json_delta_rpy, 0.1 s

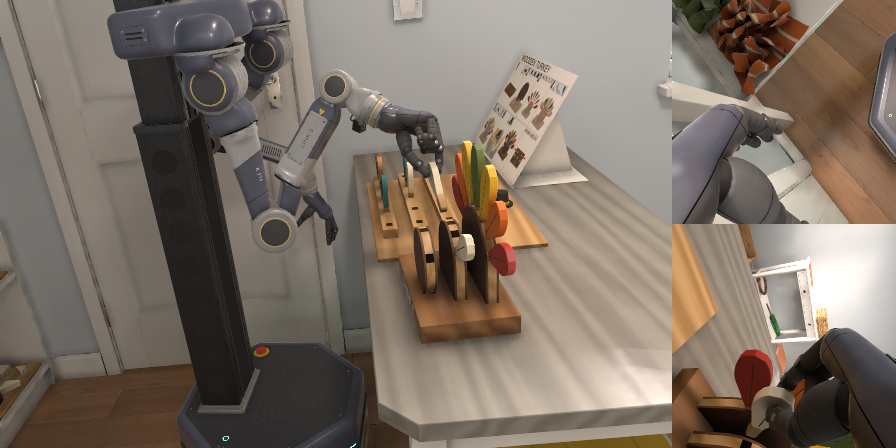R 470 -215 951, 32 -58 -75, 94 31 16, 1, tips 15 34 124, 16 56 125, 7 45 63, -10 43 56, -22 41 51. L 92 360 562, -42 0 -91, -91 0 42, 96, tips 15 12 123, 21 -106 124, 4 -106 125, -13 -107 122, -28 -104 102. Base. Camera 469 -1275 1310, -17 90 -40, 99 13 -11

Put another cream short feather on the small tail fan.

{"right": {"position": {"x": 0.7, "y": -6.2, "z": -4.5}, "rotation": {"roll": -0.5, "pitch": -0.3, "yaw": -0.1}, "grip": 0.00}}
